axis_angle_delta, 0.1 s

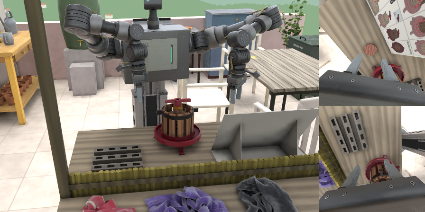R 366 -143 272, 0 0 -100, -99 11 0, 69. L 418 316 228, 0 0 -100, 64 -77 0, 56. Base. Camera 1662 -349 802, -89 21 -41, 23 97 -2

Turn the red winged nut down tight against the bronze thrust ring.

done
